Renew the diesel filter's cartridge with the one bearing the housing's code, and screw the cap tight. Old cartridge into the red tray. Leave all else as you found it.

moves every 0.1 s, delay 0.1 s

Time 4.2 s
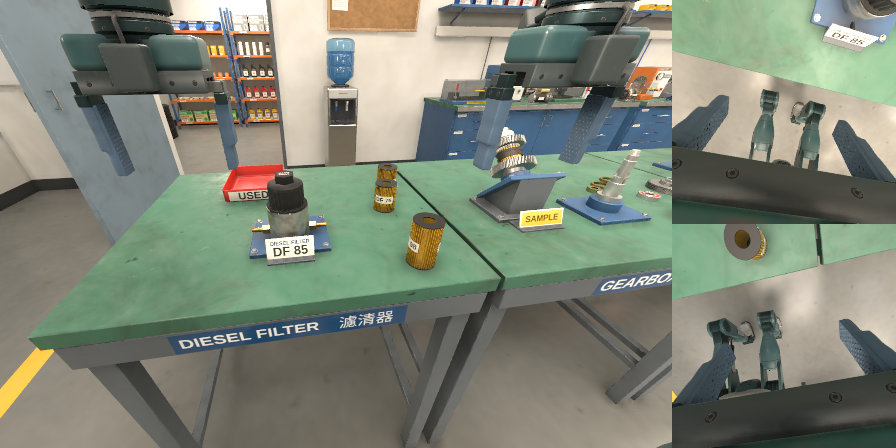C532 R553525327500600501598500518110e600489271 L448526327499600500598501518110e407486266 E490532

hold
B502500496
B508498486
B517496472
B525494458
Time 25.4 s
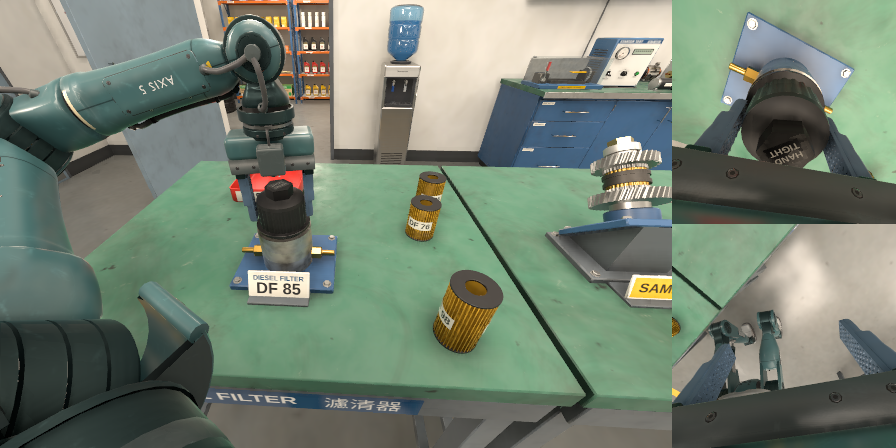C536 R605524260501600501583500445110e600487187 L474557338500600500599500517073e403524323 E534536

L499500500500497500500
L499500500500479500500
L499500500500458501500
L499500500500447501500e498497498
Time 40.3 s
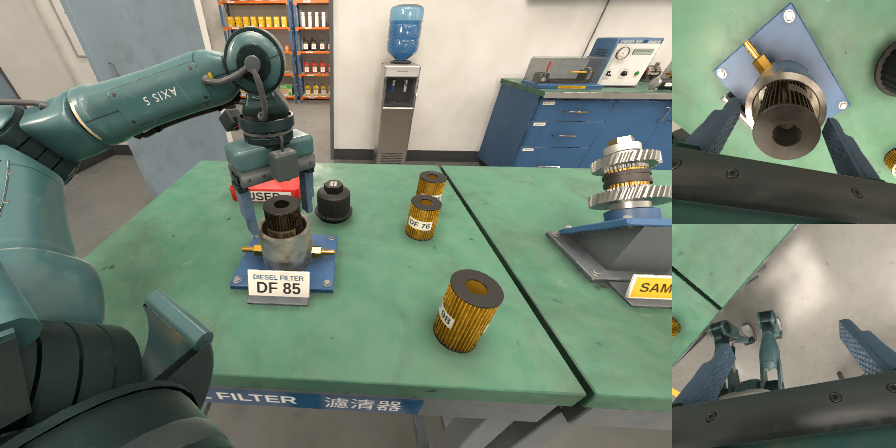C536 R605523260501600501583500445110e600487187 L473560338500600500579500562086e403527324 E534536

L500500500500500500463
hold
hold
hold
hold
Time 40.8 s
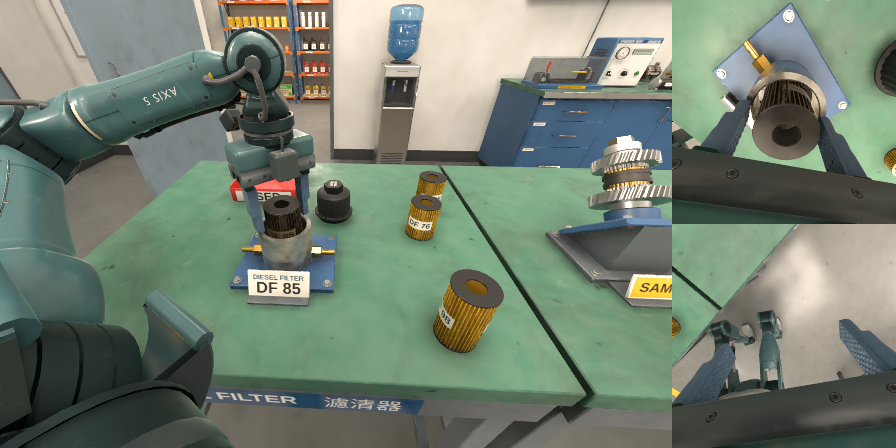C536 R605523260501600501583500445110e600487187 L473560338500600500579500562064e403527324 E534536

L499500499
L499499499
L499492499
L499482499500500500490
L499470499
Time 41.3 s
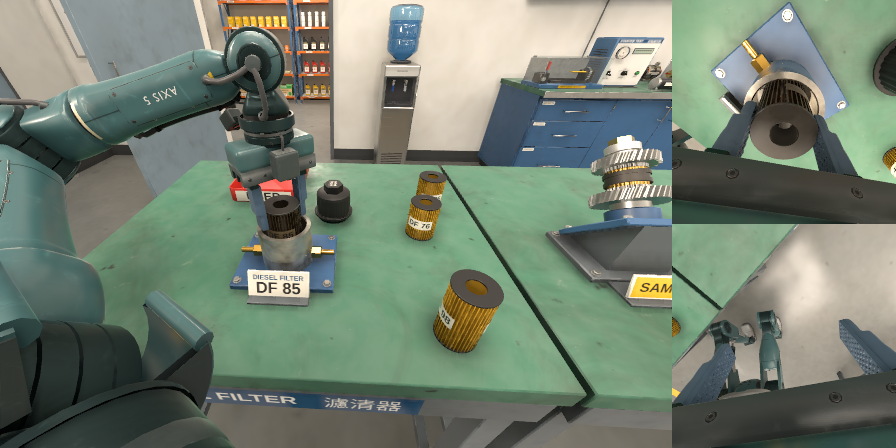C536 R605523260501600500583500445110e600487187 L474559338500600500579500562057e403527324 E534536

L499463499e507482500
L499456500e509481501
L499457501e509484502
L496466512e508488502
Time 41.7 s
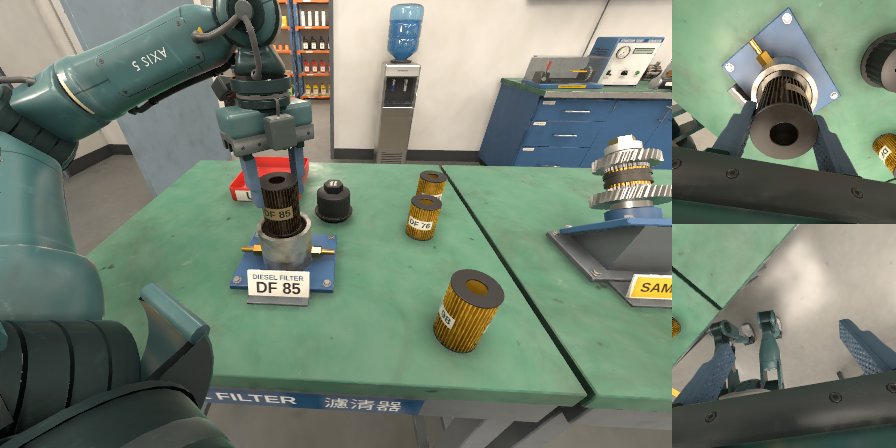C536 R605523260501600500583500445110e600487187 L473547338501600499579500562056e405522324 E534536

L493480526500501501500e503490499
L489502540500502501500e501496499
L487514548
L485517551500502500500
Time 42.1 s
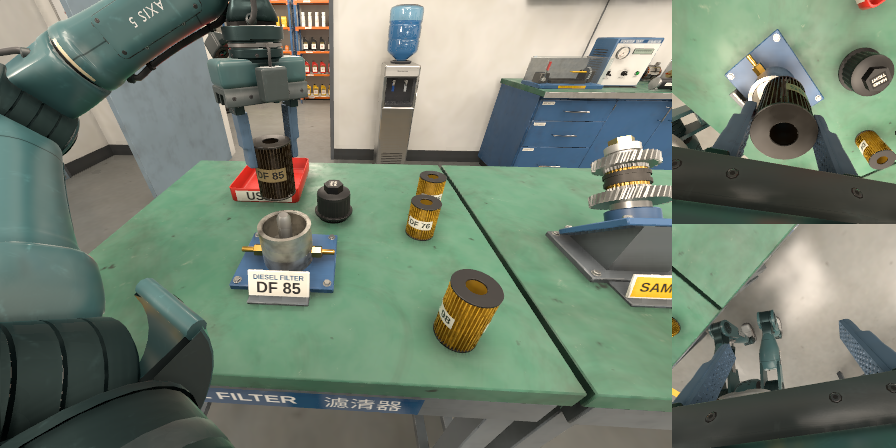C536 R605523260501600501583500445110e600487187 L471538348500600500580500561056e407517325 E534536

L485517552501503500500
L486517552
L486517552501502500500
L485517552501502500500
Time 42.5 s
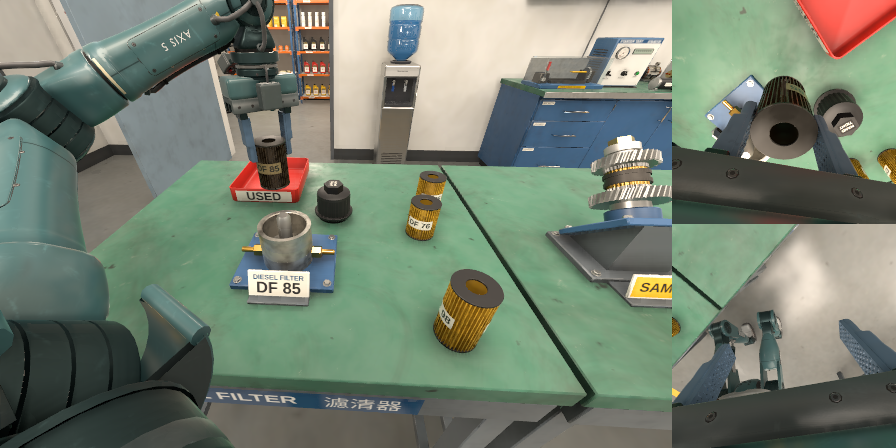C536 R605523260501600501583500445110e600487187 L464545369500600499581500558056e410520327 E534536

L485517552501502500500
L486516551501502500500e524497512
L487516549501502501500e529496512
L489513540501502501500
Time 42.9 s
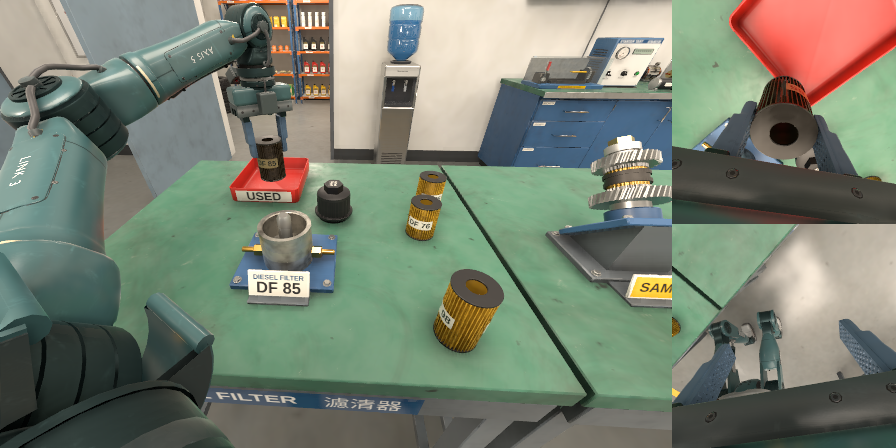C536 R605523260501600501583500445110e600487187 L458552391501600499583500556056e418520332 E534536

L492510529
L496506516501501500500
hold
L500500501
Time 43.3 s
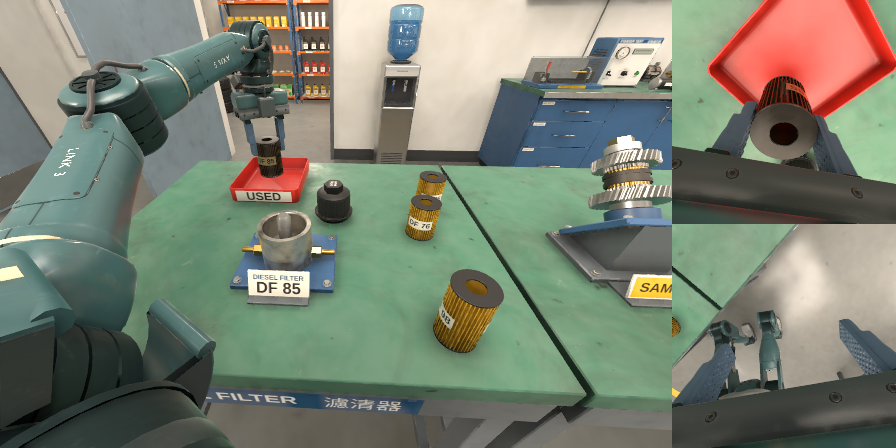C536 R605523260501600501583500445110e600487187 L454556404500600500584500554056e428520336 E534536

hold
L500500500
L501506500
L500514500
L500521500
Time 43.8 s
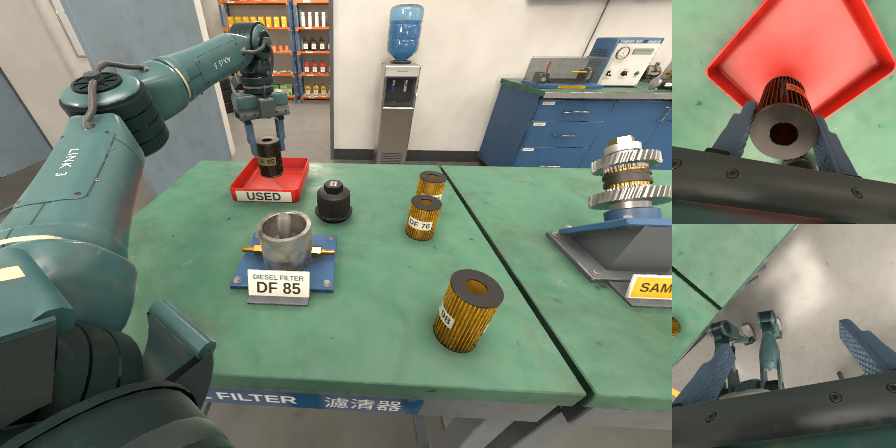C536 R605523260501600501583500445110e600487187 L454557404500600500584500554056e428520336 E534536

L500522499
L500521499
L500518500
L500511500
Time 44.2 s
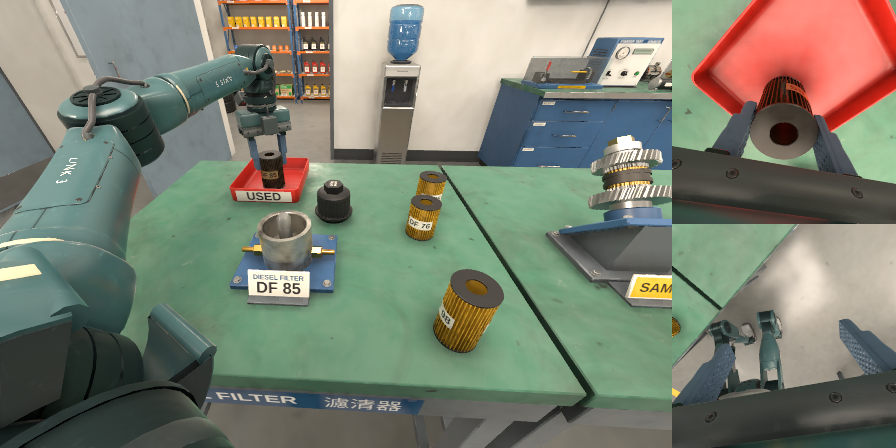C536 R605523260501600501583500445110e600487187 L454566404500600500584500554056e425524336 E534536

L500504500
hold
L500502500
L500500500
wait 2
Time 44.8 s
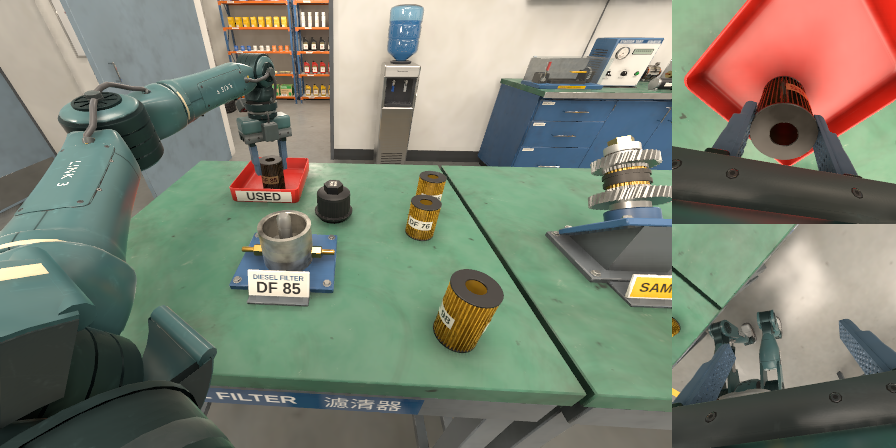C536 R605523260501600501583500445110e600487187 L454568404500600500584500554056e424525336 E534536

hold
L500500500500500500523
hold
hold
hold
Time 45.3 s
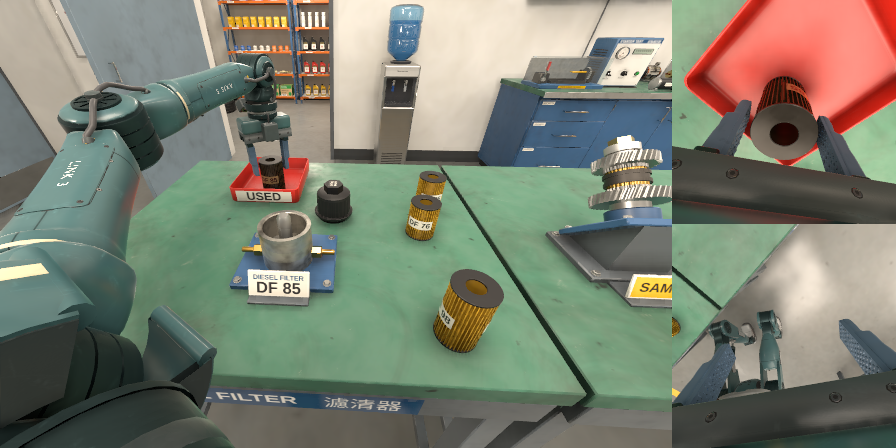C536 R605523260501600501583500445110e600487187 L454568404500600500584500554076e424525336 E534536

hold
L500495500
L500486500
L503474500500501500500
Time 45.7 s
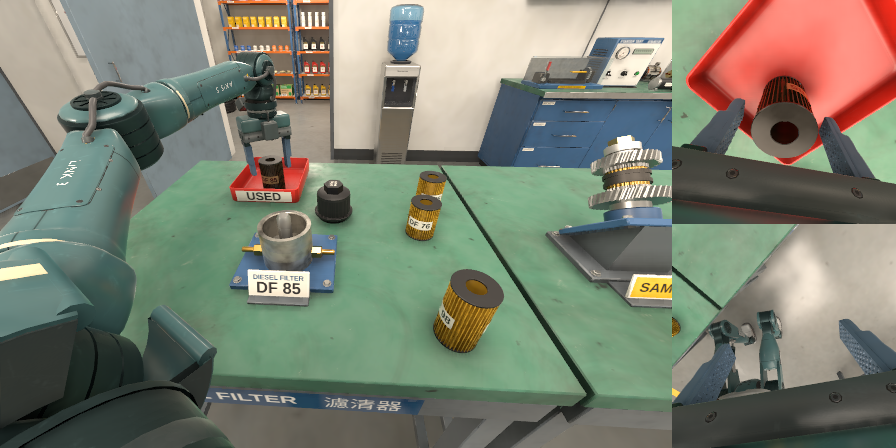C536 R605523260501600501583500445110e600487187 L454567404500600500584500554079e424525336 E534536

L508466498501503499500
L521470495502508499500
L536483491503514498500
L547494489504518498500
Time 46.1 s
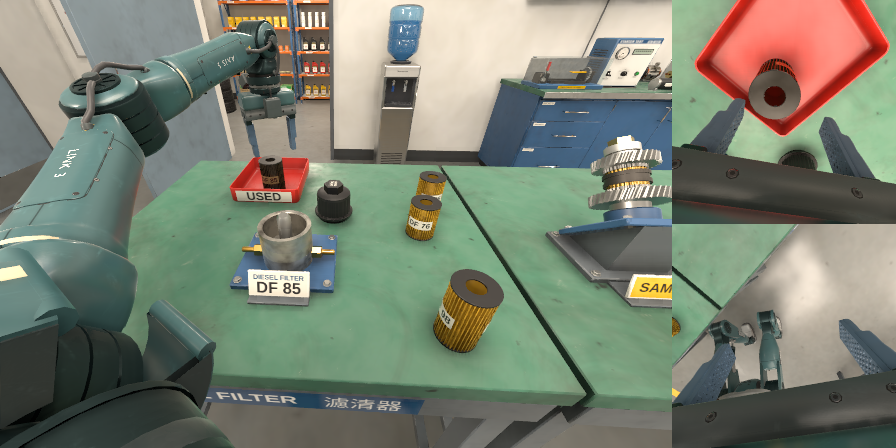C536 R605523260501600501583500445110e600487187 L460555403502600502589498546079e428520336 E534536

L551499488505519497500
L552500487505520497500
L551500487505520498500
L551500487505520498500e516495502
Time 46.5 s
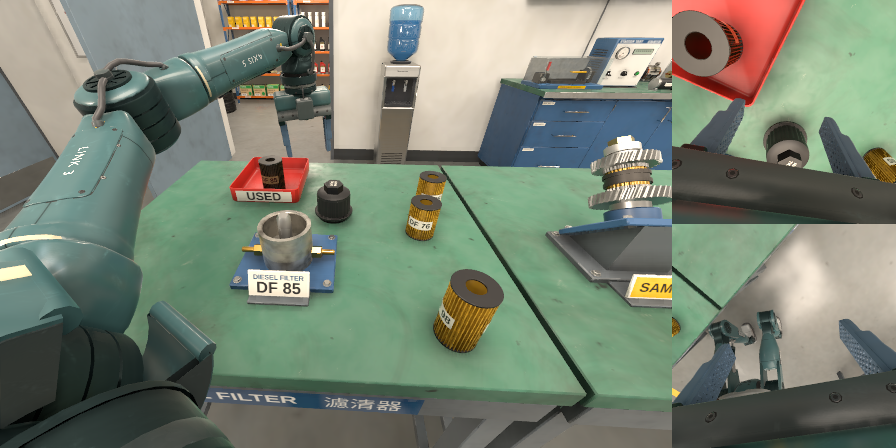C536 R605523260501600501583500445110e600487187 L482554397506599508598492519079e432520337 E534536

L551500488506520498500
L551500488506519498500
L551500488506519499500
L551501488507519499500
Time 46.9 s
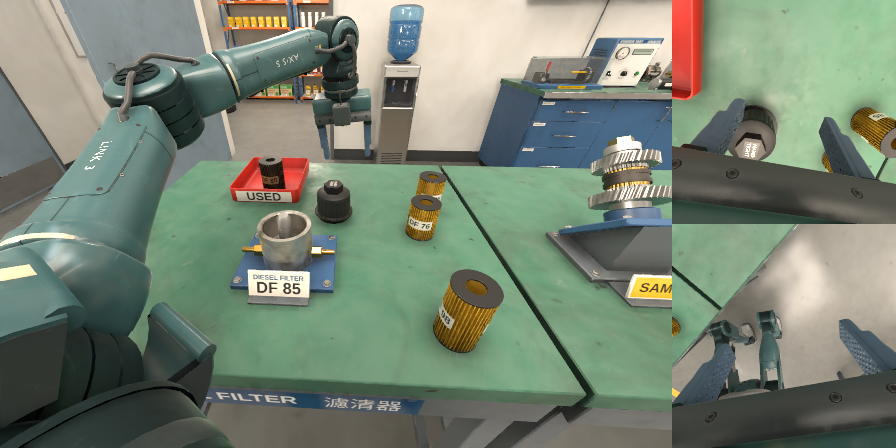C536 R605523260501600501583500445110e600487187 L504554392512598514599490489079e440518338 E534536

L551500488507519499500
L551500488507519500500
L551500488508519500500
L549499488508519500500
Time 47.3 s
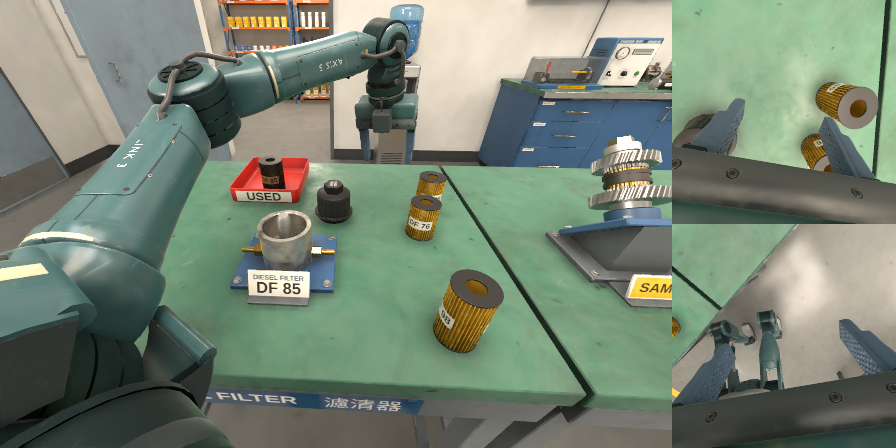C536 R605523260501600501583500445110e600487187 L526554387516597520592493461079e452518339 E534536

L547499488508518501500
L540500490506515501500
L528500493505510500500
L515500497503505500500
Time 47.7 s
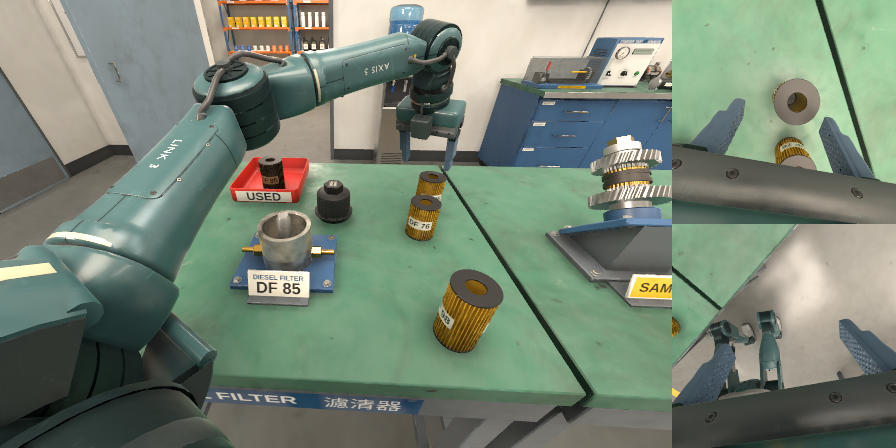C536 R605523260501600501583500445110e600487187 L544554383520595525579499439079e466517337 E534536

L506500499501502500500
hold
hold
hold
hold
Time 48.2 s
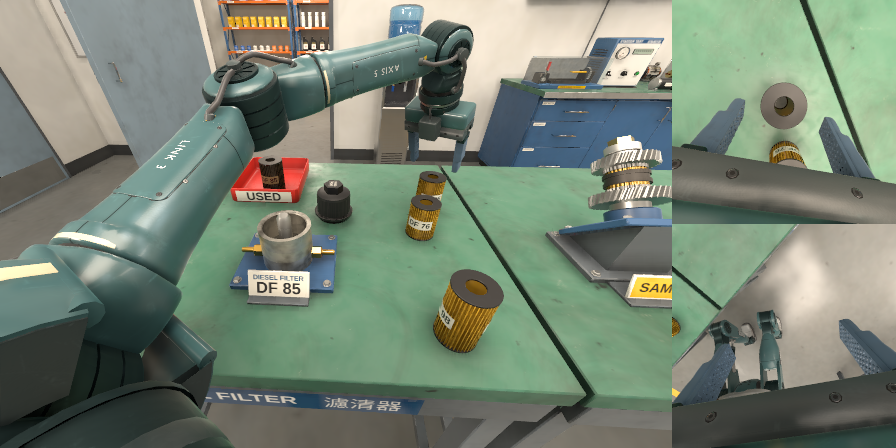C536 R605523260501600501583500445110e600487187 L547554382521594526577500437079e469517336 E534536

L501510501
L503521503
L504527505
L505527506e504508501
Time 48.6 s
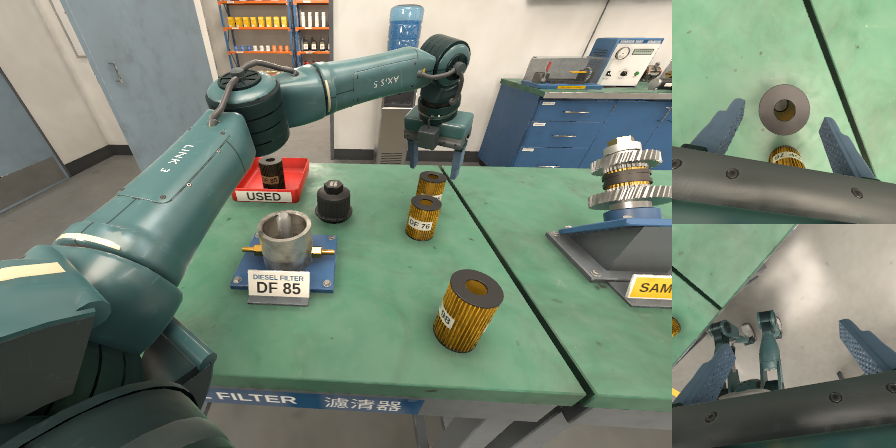C536 R605523260501600501583500445110e600487187 L548560383521594526577500437079e469519337 E534536

L505524506e506508501
L505519505
L503511503
hold
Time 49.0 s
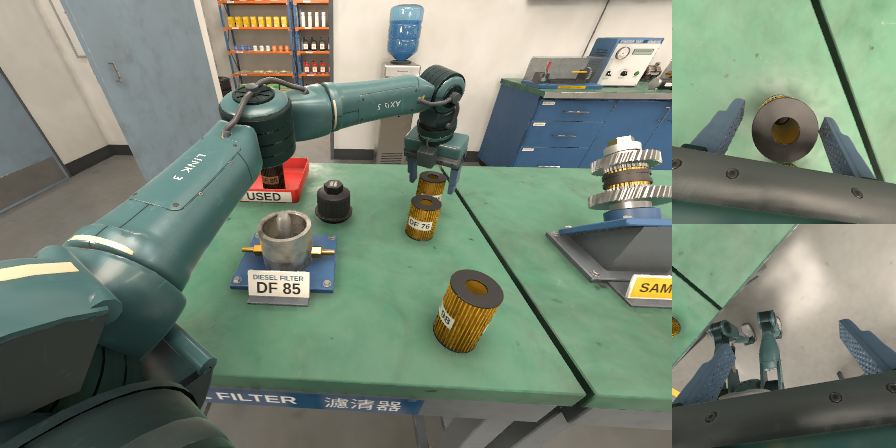C536 R605523260501600501583500445110e600487187 L550569385521594526577500437079e471524338 E534536

hold
hold
L500500500500500500472
hold
hold
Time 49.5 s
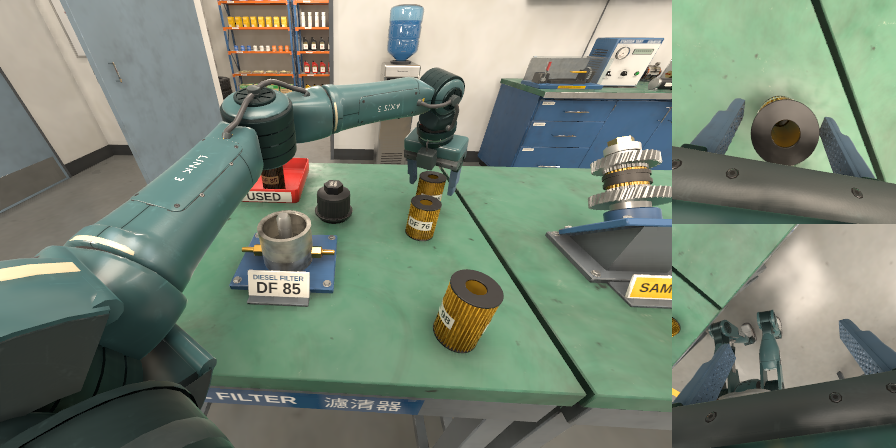C536 R605523260501600501583500445110e600487187 L550569385521594526577500437079e471524338 E534536

hold
hold
hold
L500494500
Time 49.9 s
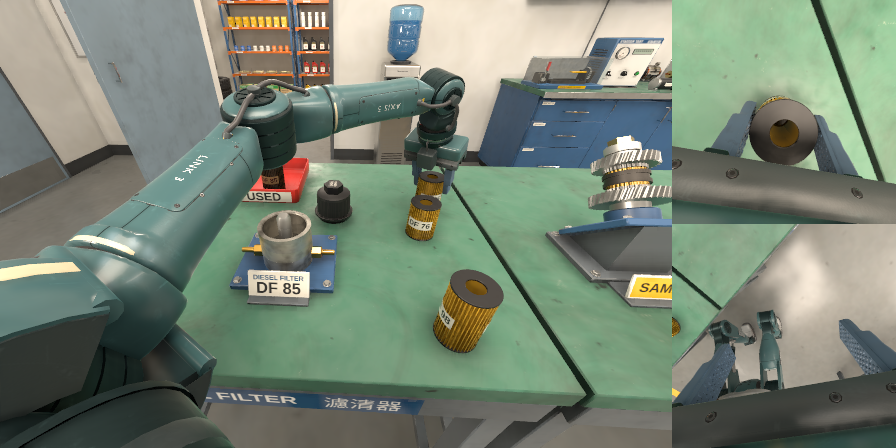C536 R605523260501600501583500445110e600487187 L550569385521594526577500437057e471524338 E534536

L500484500
L500472500500500500490
L500463500
L497459498
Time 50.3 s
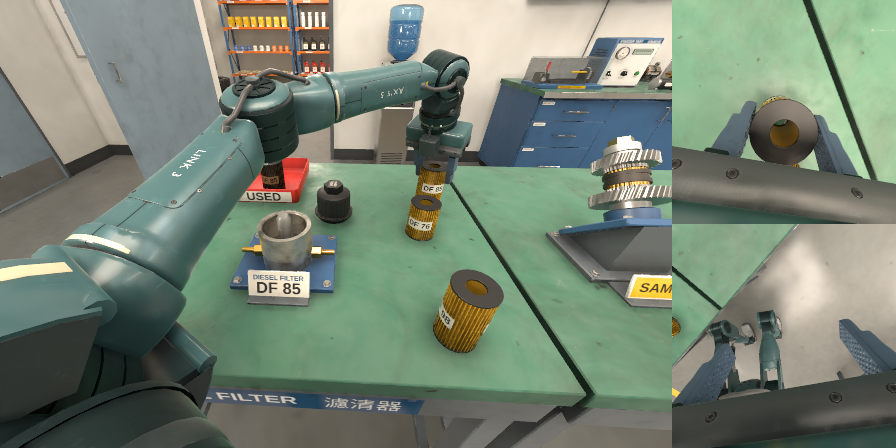C536 R605523260501600501583500445110e600487187 L550561385521594526577500437057e472521337 E534536

L492458495
L481465489500501500500
L468475481500502500500
L459484475500503500500
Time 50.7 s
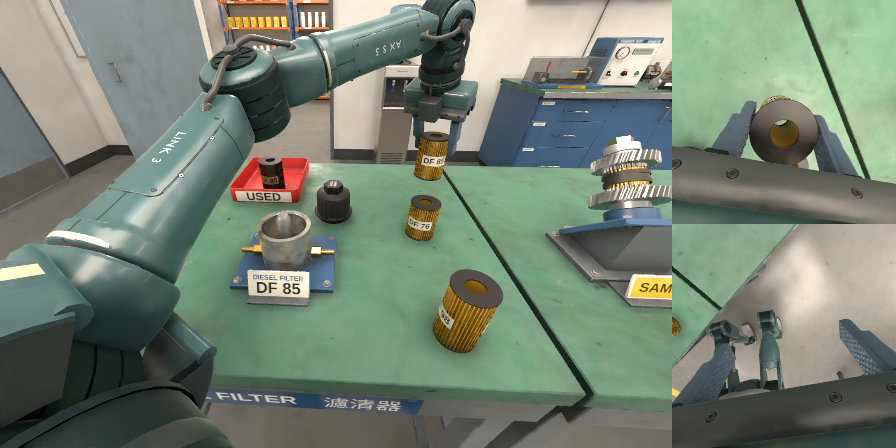C536 R605523260501600501583500445110e600487187 L544545382522594526577500436057e470514335 E534536

L456487473
L456488472499502500500
L456489472499503500500e451496495
L455489473
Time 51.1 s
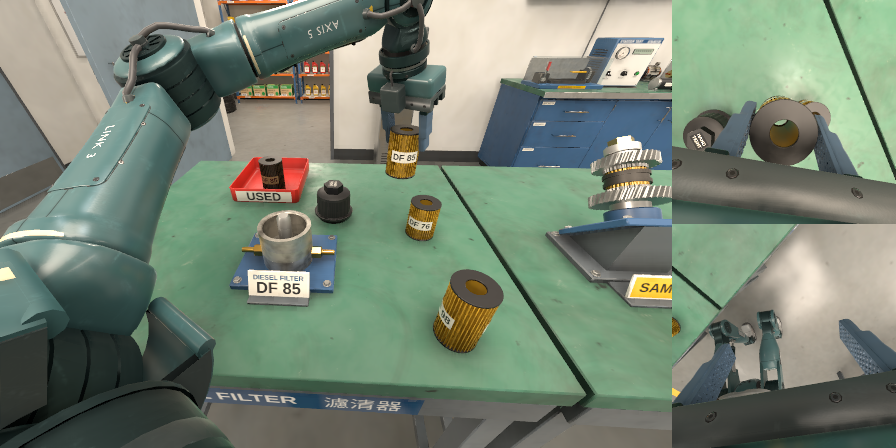C536 R605523260501600501583500445110e600487187 L526539370523594526574500433057e447511336 E534536

L455489472500502501500
L455489472500503501500
L456488473
L456488473499502500500
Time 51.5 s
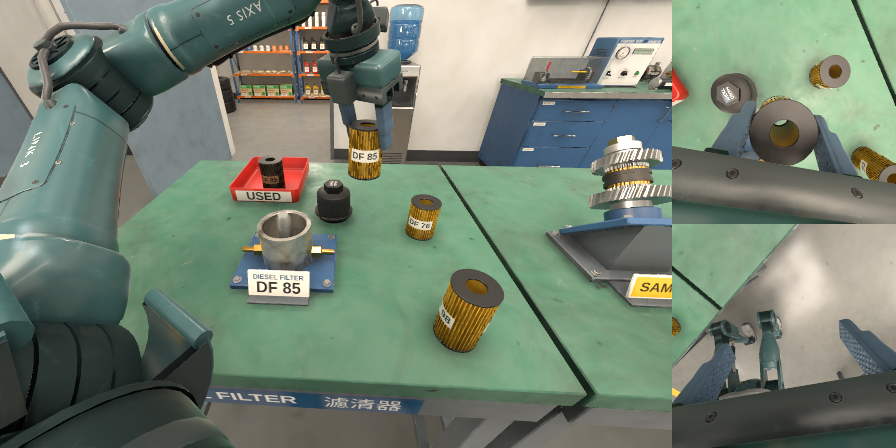C536 R605523260501600501583500445110e600487187 L507534359524594525572501431057e428511333 E534536

L456489473499503500500
L455489473499503501500e465508484
L455488473
L459494474500502501500
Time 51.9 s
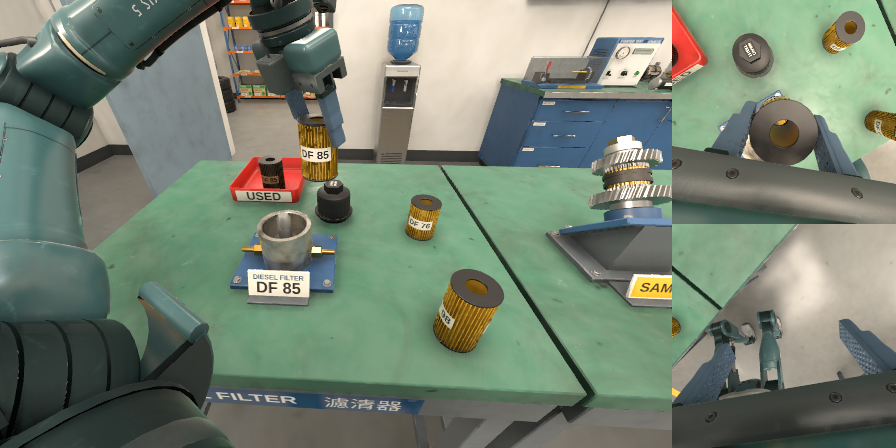C536 R605523260501600501583500445110e600487187 L488529347525594524570500428057e412515327 E534536

L465504478
L476514485499502500500
L489522493499501500500
L497524498
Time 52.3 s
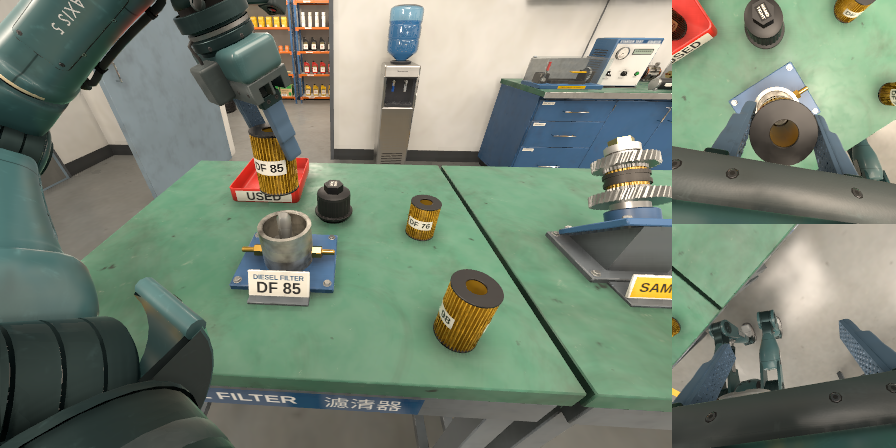C536 R605523260501600501583500445110e600487187 L475532339526594523568500426057e400522321 E534536

L500522500
L500515500
hold
L500501500
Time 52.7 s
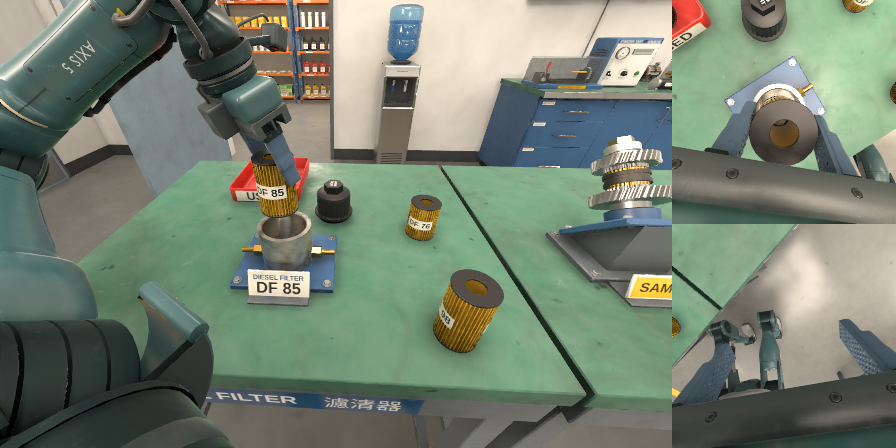C536 R605523260501600501583500445110e600487187 L475540339525594523568500426057e397527319 E534536

hold
hold
L501505500
L501509501
L501511501
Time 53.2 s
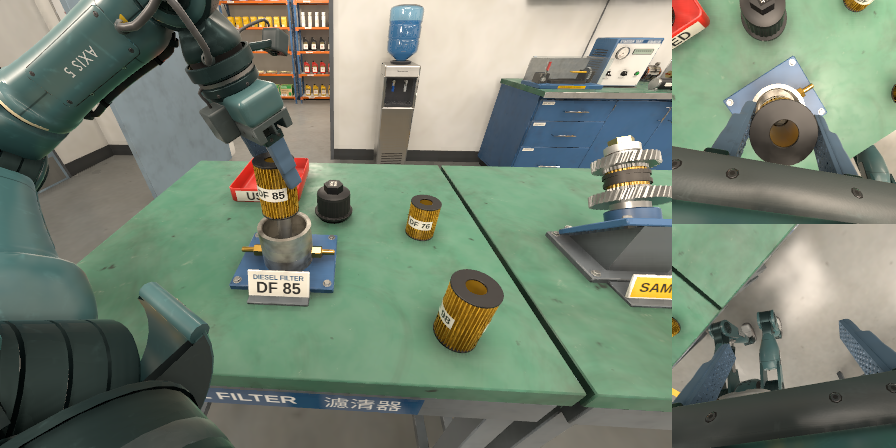C536 R605523260501600501583500445110e600487187 L475542339525594523568500426057e397528319 E534536

L500510500
L500511500
L500512500
L500516500
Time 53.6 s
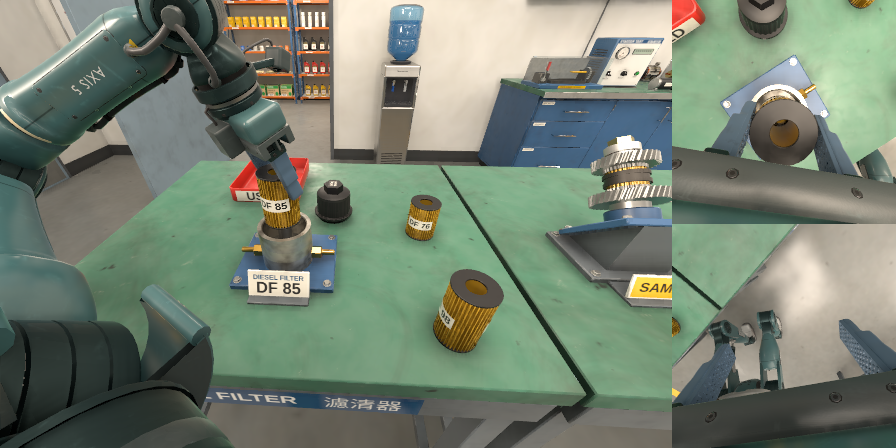C536 R605523260501600501583500445110e600487187 L475546340526594523568500426057e396530318 E534536

L499521500
L499523500
L499523499
L499523499
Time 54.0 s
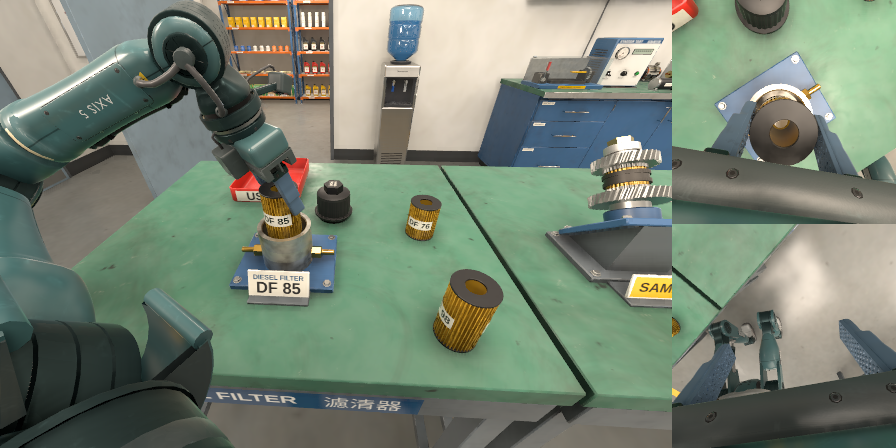C536 R605523260501600501583500445110e600487187 L475553340526594524568500427057e394533317 E534536

L499521499
L499518499
L499515499
L499511499
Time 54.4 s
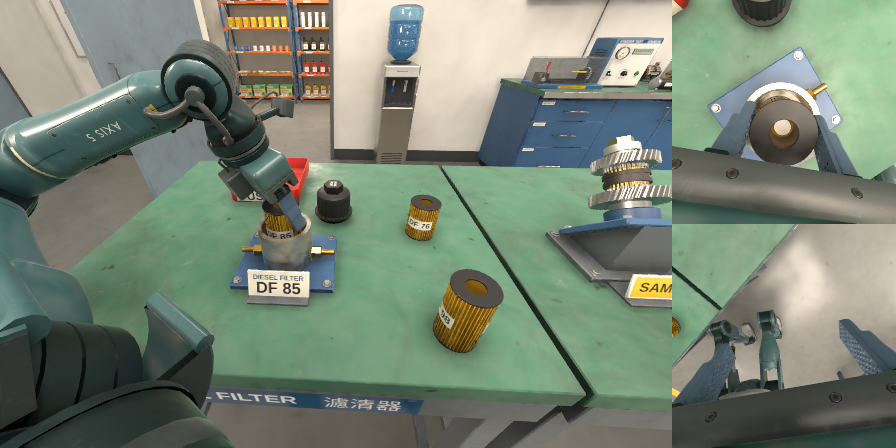C536 R605523260501600501583500445110e600487187 L475560340526593524568500427057e392535315 E534536

L499510499
L499507499
L499504499
L499503499
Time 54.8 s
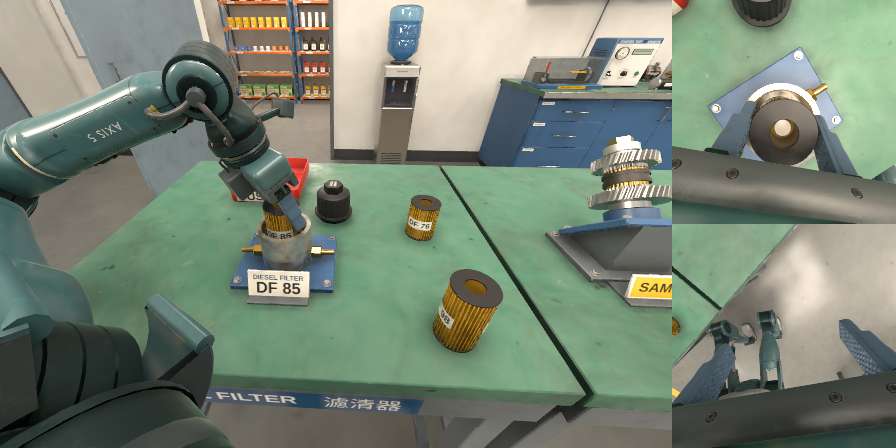C536 R605523260501600501583500445110e600487187 L475560340526594524568500427057e392535315 E534536

hold
hold
L500500500500500500500
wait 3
L500500500500500500531
hold
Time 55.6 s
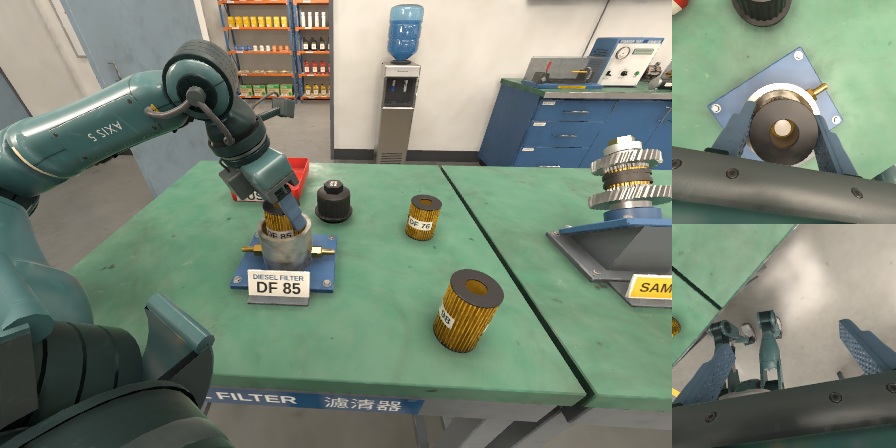C536 R605523260501600501583500445110e600487187 L476560340526594524568500427057e392535315 E534536

hold
hold
hold
hold
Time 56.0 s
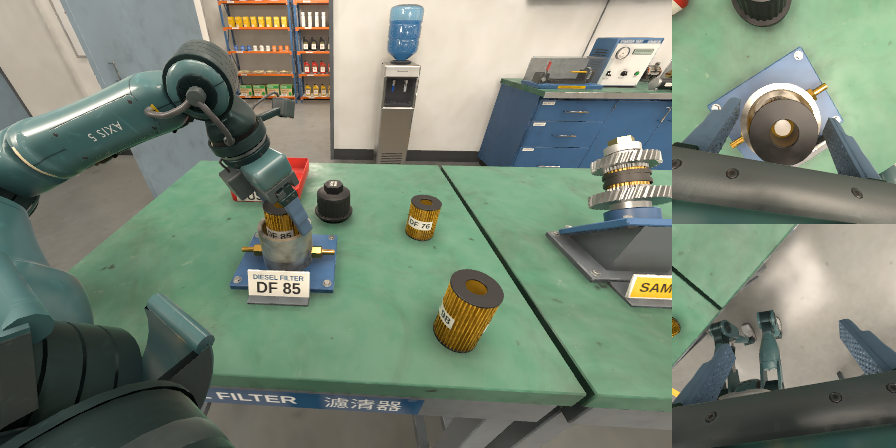C536 R605523260501600501583500445110e600487187 L476560340526594524568500427088e392535315 E534536

L500496500
L499487499499500501500
L499476500498498500500
L501466503497494499500
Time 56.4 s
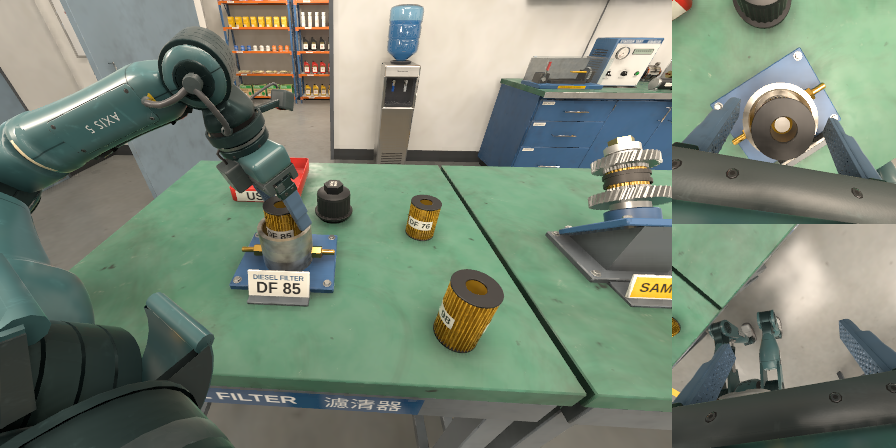C536 R605523260501600501583500445110e600487187 L475556340525594523568500427088e393534316 E534536

L504466508495485498500
L509482517490470497500
L512498524485457496500
L513509526484451496500e519488513
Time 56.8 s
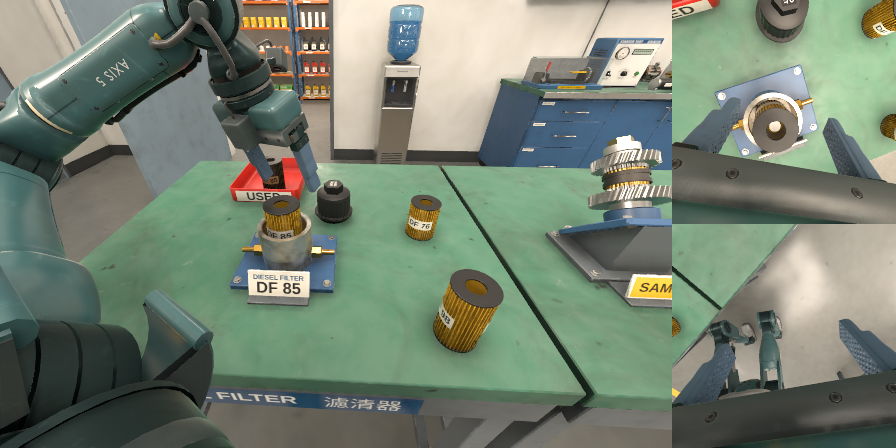C536 R605523260501600501583500445110e600487187 L478545345522596520588490453088e399528321 E534536

L514512526486449496500
L513512526487449497500
L513513527488449498500
L513513527489449499500
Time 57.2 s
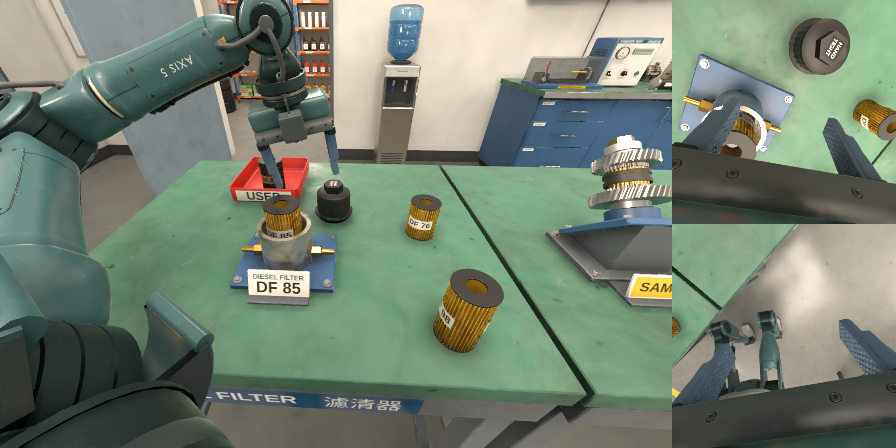C536 R605523260501600501583500445110e600487187 L483550356514598512595483528088e408524327 E534536

L513513526490449500500e524490511
L513513526491449501500
L513512526492449502500
L513512525493450502500
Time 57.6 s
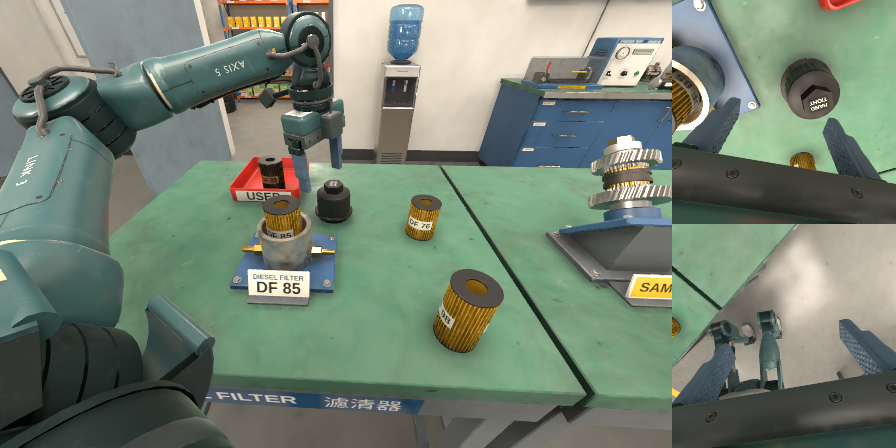C536 R605523260501600501583500445110e600487187 L489555367506600506549492587088e418521332 E534536

L512510523495455503500
L509508517497466503500
L505505510498479502500
L502502505499490500500
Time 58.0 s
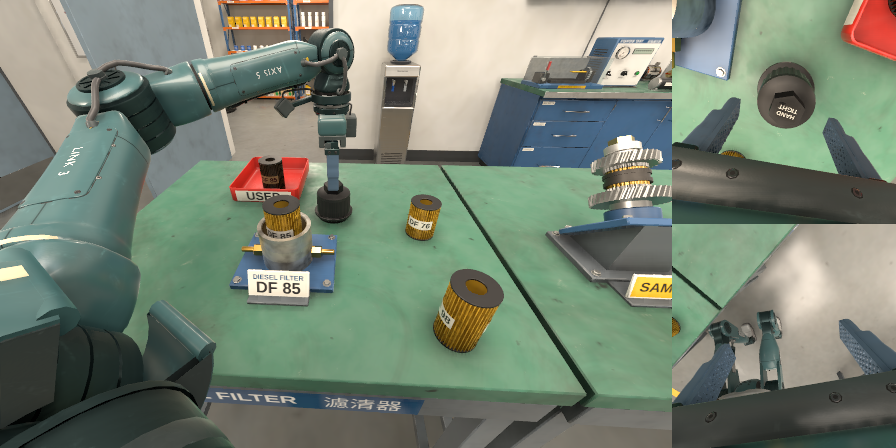C536 R605523260501600501583500445110e600487187 L493559376500600500492500600088e430519336 E534536

hold
hold
L500507499
L500515499
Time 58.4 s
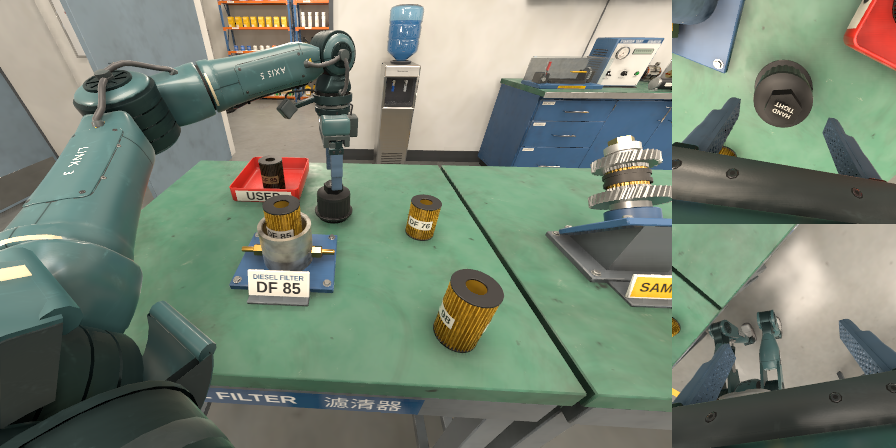C536 R605523260501600501583500445110e600487187 L494560376500600500487500599088e431520337 E534536

L500522499
L500524499e495506500
L500524499
L500522500
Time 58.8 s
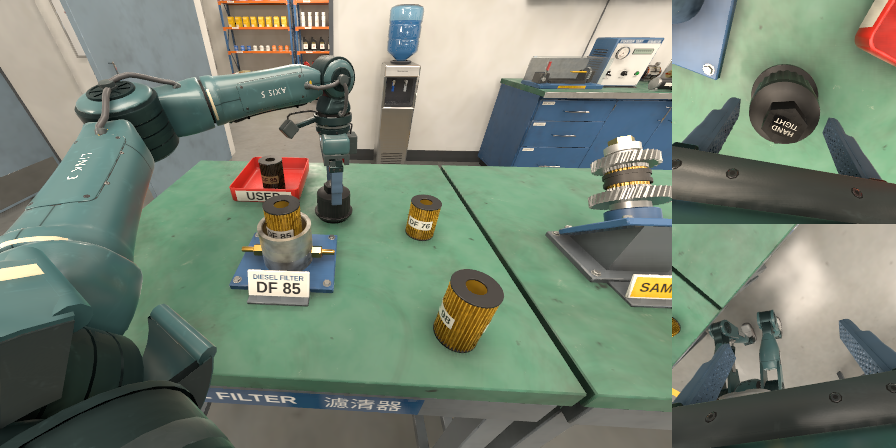C536 R605523260501600501583500445110e600487187 L494569376500600500488500599088e430522337 E534536

L500519500
L500514500
L500508500
hold
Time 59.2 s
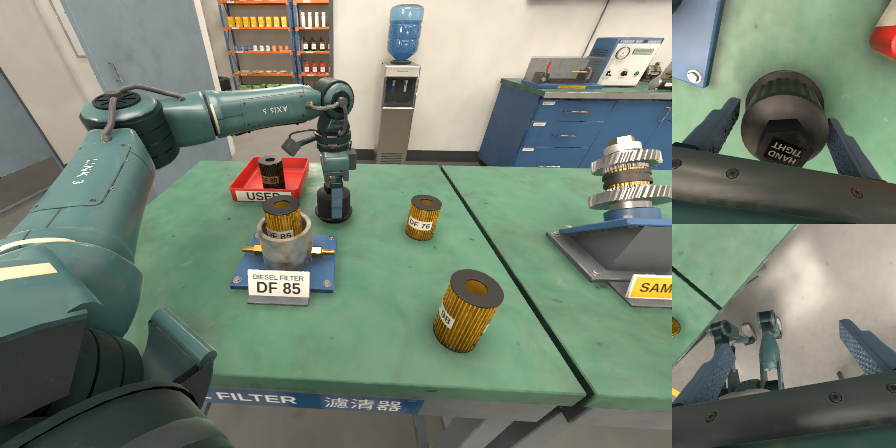C536 R605523260501600501583500445110e600487187 L494577376500600500488500599088e429525338 E534536

hold
hold
L500499500500500500475
hold
L500500500
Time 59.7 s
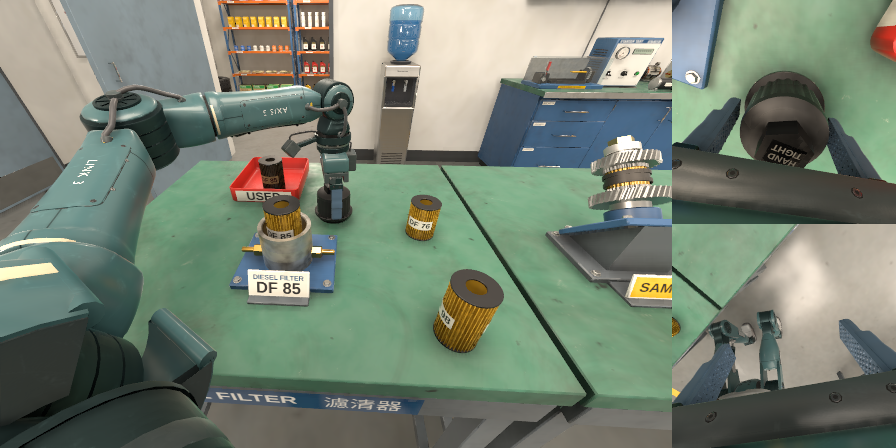C536 R605523260501600501583500445110e600487187 L494577376500600500488500599083e429525338 E534536

hold
hold
hold
L500495500
L500485500
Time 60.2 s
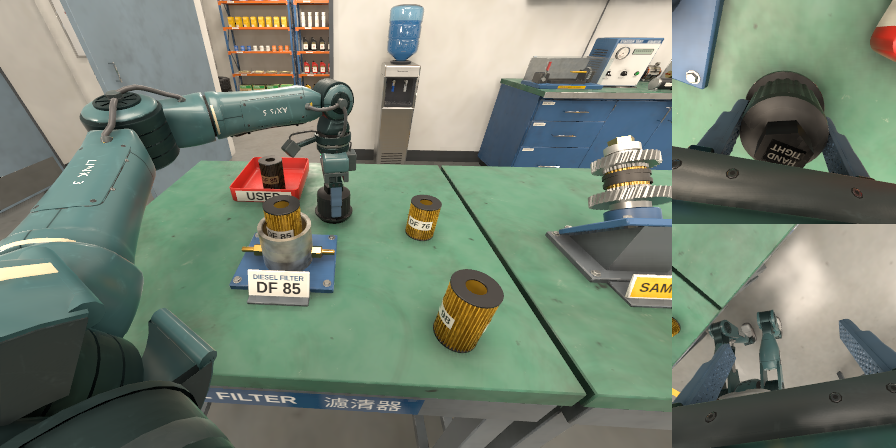C536 R605523260501600501583500445110e600487187 L494577376500600500488500599072e429525338 E534536

L500473500
L500463500
L499458498500496500500
L497457494500488500500
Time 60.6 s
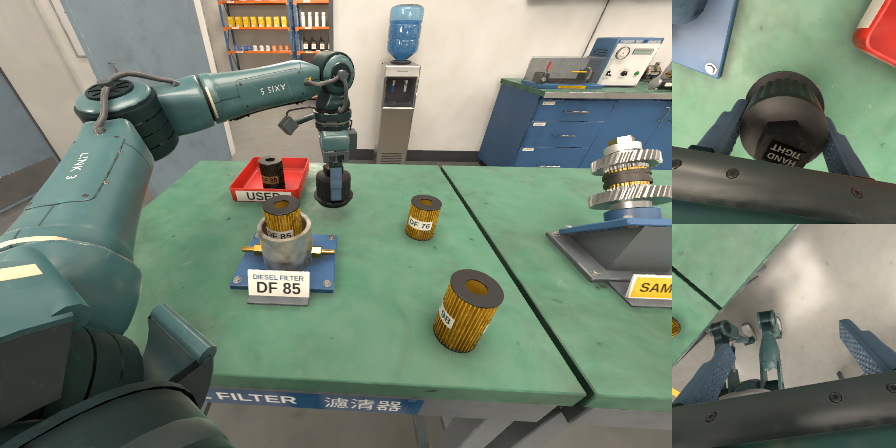C536 R605523260501600501583500445110e600487187 L494564376501600500487500599072e430522337 E534536

L494462488500476501500e496483493
L490471481500462501500e489484491
L487478477500454500500
L486482476499451500500
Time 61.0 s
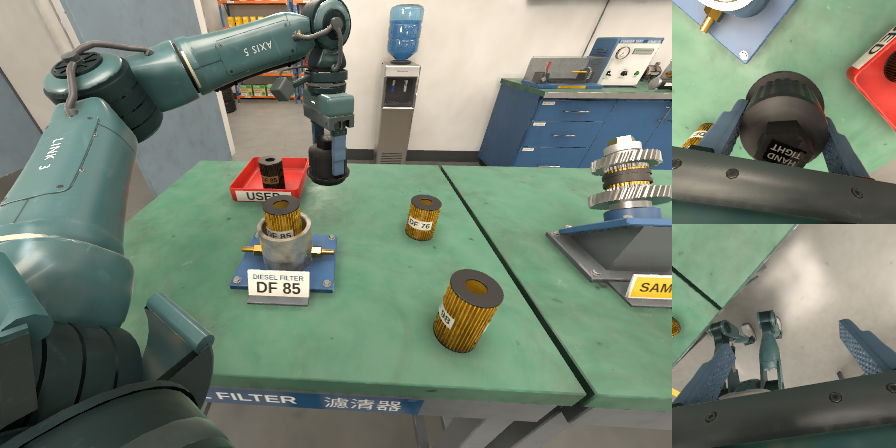C536 R605523260501600501583500445110e600487187 L490549370500600501447499585072e428515334 E534536

L487483475499450500500
L487484475499449501500
L487484475499450501500e485491489
L487484476500450500500
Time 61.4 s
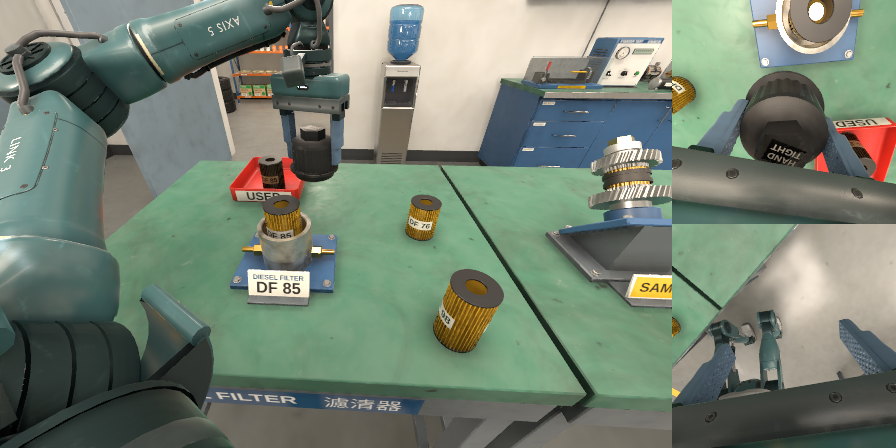C536 R605523260501600501583500445110e600487187 L485542359500600500404500527072e421513331 E534536

L487483476500450500500
L487484476499450500500
L487484476499450500500
L487484475499450501500e488492488
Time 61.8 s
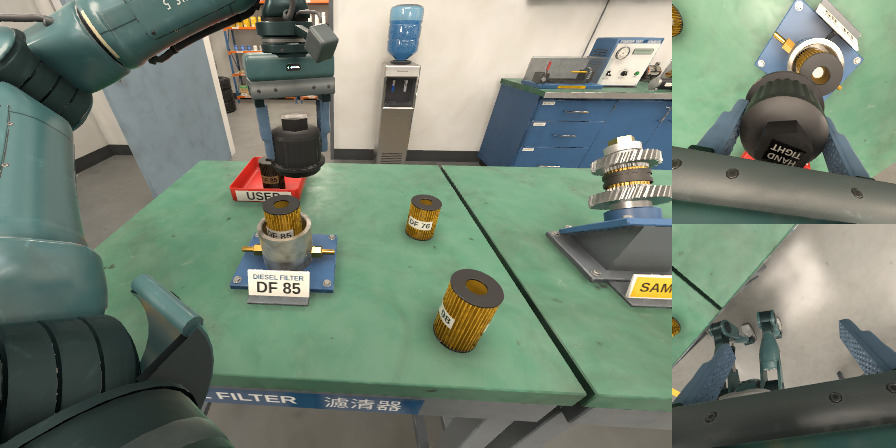C536 R605523260501600501583500445110e600487187 L479535349500600501411501455072e414510326 E534536

L488489476499452501500
L488498479500456500500
L491510485500467500500
L496519492499483500500
